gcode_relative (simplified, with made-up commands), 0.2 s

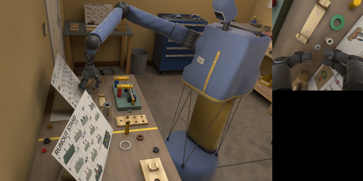R 833 -405 59, 0 -1 -100, 99 13 -1, 28, tips 0 -26 159, 15 24 160, -15 25 160. Base. Camera 1328 717 845, -53 -66 -53, -81 58 8

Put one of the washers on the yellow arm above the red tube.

G91 G1 X0.1 Y0.3 Z-14.2 A0.0 B0.0 C0.0 S28.0
